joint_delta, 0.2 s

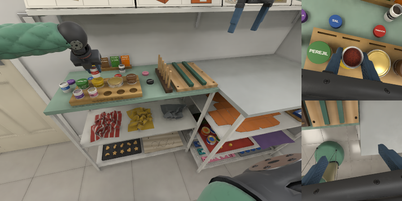R joints 16 119 5 115 124 -96 24, 505 -542 309, 0 0 -100, 0 -100 0, 110. L joints 107 39 -96 118 75 -78 73, 748 57 117, 50 -7 -86, -15 -99 0, 39. Torso joints 481. Base. Camera 138 -31 398, 70 -25 -67, -34 -94 0

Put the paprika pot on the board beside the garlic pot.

R500500500500500501500500 L504491501552497482558491 B500500500
